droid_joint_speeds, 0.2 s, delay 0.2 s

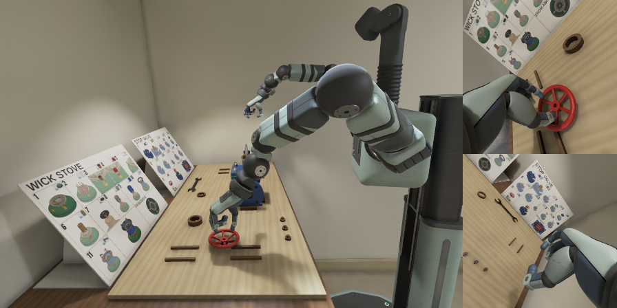R joints 157 35 31 86 45 -33 -50, 559 -284 300, 0 0 -100, 98 22 0, 22, tips 14 15 90, 13 64 91, 5 37 62, -8 34 56. L joints 140 46 26 115 50 16 -9, 507 342 60, -1 0 -100, -91 -42 1, 21, tips 12 -16 104, 13 -62 105, 5 -36 62, -8 -34 55. Torso joints 674. Base. Camera 284 876 417, 32 -92 -24, -95 -31 -6

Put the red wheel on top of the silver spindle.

[0.00, 0.00, 0.00, 0.00, 0.00, 0.00, 0.00, 0.72, 0.000, 0.000, 0.000, 0.000, 0.000, 0.000, 0.000, 0.000, 0.000, 0.000, 0.000, 0.000, -0.05, 0.00, -0.01, -0.01, -0.04, 0.04, -0.01, 0.74, 0.000, 0.000, 0.000, 0.000, 0.000, 0.000, 0.000, 0.000, 0.000, 0.000, 0.000, 0.000, 0.000, 0.000, 0.000, 0.00]
